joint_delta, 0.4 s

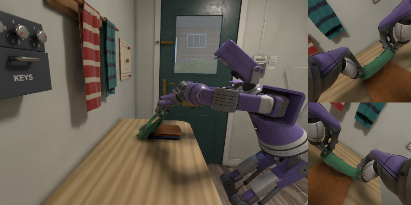R joints 114 48 -73 111 47 -71 60, 612 -131 150, 23 8 -97, 97 9 24, 0, tips 13 43 122, 22 57 125, 4 59 125, -12 52 122. L joints 132 30 -97 104 50 -63 78, 615 0 150, 22 -14 -97, -96 16 -24, 0, tips 17 -42 123, 16 -58 126, 4 -55 124, -13 -50 122. Torso joints 337. Base. Camera 610 982 449, 6 -98 -21, -100 -6 2

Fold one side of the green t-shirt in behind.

R476528499565468483541499t506523489i497484493m500491496r500501500 L484515498559460483537500t501475488i504520492m500507497r500500500 B500500500
